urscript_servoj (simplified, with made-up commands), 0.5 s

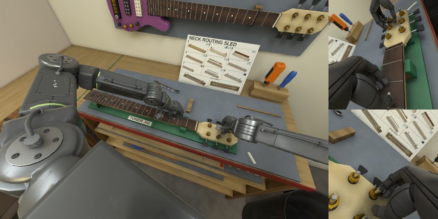R joints 87 25 -117 102 38 -51 91, 520 -21 73, -1 7 -100, 97 24 0, 22, tips 13 23 104, 18 59 106, 4 57 105, -10 57 102, -23 58 92. L joints 79 66 -107 119 56 -33 24, 446 198 82, 0 0 -100, -73 68 0, 20, tips 13 -24 105, 17 -56 105, 3 -56 105, -11 -56 102, -23 -58 92. Torso joints 853. Base. Head 33 52. Camera 113 43 616, 51 34 -79, 55 -84 0
right: servoj([1.5156, 0.4439, -2.0399, 1.7853, 0.6594, -0.8976, 1.5905])
right: rq_move(185)
right: set_thumb([0.013, 0.023, 0.104])
right: set_index([0.018, 0.059, 0.106])
right: set_middle([0.004, 0.057, 0.105])
right: set_ring([-0.010, 0.057, 0.102])
right: set_little([-0.023, 0.058, 0.092])
left: servoj([1.3701, 1.1570, -1.8716, 2.0727, 0.9835, -0.5783, 0.4168])
left: rq_move(193)
left: set_thumb([0.013, -0.024, 0.105])
left: set_index([0.017, -0.056, 0.105])
left: set_middle([0.003, -0.056, 0.105])
left: set_ring([-0.011, -0.056, 0.102])
left: set_little([-0.023, -0.058, 0.092])
set_torso([0.853])
set_base([0.000, 0.000, 0.0000])
set_head([0.5826, 0.9091])

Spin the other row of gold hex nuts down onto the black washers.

right: servoj([1.5400, 0.4808, -2.0637, 1.7180, 0.7169, -0.8072, 1.5092])
right: rq_move(190)
right: set_thumb([0.013, 0.023, 0.105])
right: set_index([0.017, 0.056, 0.105])
right: set_middle([0.004, 0.056, 0.105])
right: set_ring([-0.011, 0.057, 0.102])
left: servoj([1.3514, 1.1530, -1.8757, 2.0566, 0.9611, -0.5574, 0.4241])
left: rq_move(196)
left: set_thumb([0.013, -0.025, 0.104])
left: set_index([0.017, -0.055, 0.105])
set_base([0.000, 0.000, -0.0006])
